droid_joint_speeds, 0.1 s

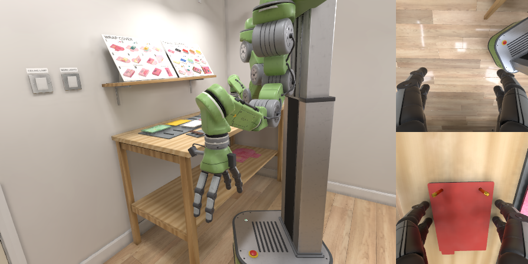R joints 75 -45 79 76 58 -145 14, 161 -491 17, 0 0 -100, 86 -52 0, 124, tips 18 -70 147, 18 70 146, -18 70 146, -18 -70 147. L joints 56 -23 69 65 123 144 123, 290 510 5, 0 0 -100, -56 -83 0, 126, tips 18 74 147, 18 -74 147, -18 -74 147, -18 74 147. Torso joints 643. Base. Camera 286 1011 324, 9 -96 -25, -99 -8 -7

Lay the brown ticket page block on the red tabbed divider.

[-0.01, -0.02, 0.04, -0.01, 0.02, -0.02, 0.03, 0.02, 0.000, 0.000, 0.000, 0.000, 0.000, 0.000, 0.000, 0.000, 0.000, 0.000, 0.000, 0.000, 0.00, 0.00, -0.01, 0.00, 0.00, 0.00, 0.00, 0.00, 0.000, 0.000, 0.000, 0.000, 0.000, 0.000, 0.000, 0.000, 0.000, 0.000, 0.000, 0.000, 0.001, 0.000, 0.000, 0.00]
